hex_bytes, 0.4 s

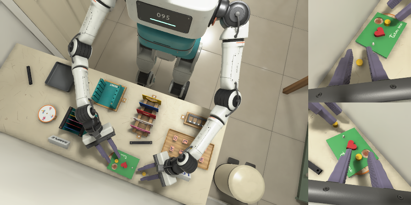R -186 929 -4, 34 68 -65, -89 0 -46, 38. L -50 939 -77, -68 70 -21, -30 0 96, 32. Base. Camera 1789, 0 96 27, 100 0 0

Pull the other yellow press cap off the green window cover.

800800800800800800B3F9D1A2F9468038287FDFFF800800800
